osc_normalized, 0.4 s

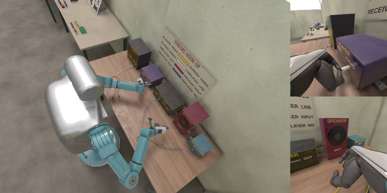R 499 -277 117, 46 45 -76, 70 -71 0, 15, tips 17 25 106, 17 68 108, 6 44 74. L 620 162 39, 58 0 -81, 0 -100 0, 0, tips 17 -36 105, 19 -51 107, 7 -45 63. Base. Camera 78 -458 1196, 35 37 -86, 85 -51 13

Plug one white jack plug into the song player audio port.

[0.000, 0.000, 0.000, 0.000, 0.000, 0.000, 0.68, 0.000, 0.000, 0.000, 0.000, 0.000, 0.000, 0.000, 0.000, 0.000, -0.016, 0.006, -0.009, 0.000, 0.000, 0.000, 1.00, 0.000, 0.000, 0.000, 0.000, 0.000, 0.000, 0.000, 0.000, 0.000, -0.003, 0.000, 0.001]
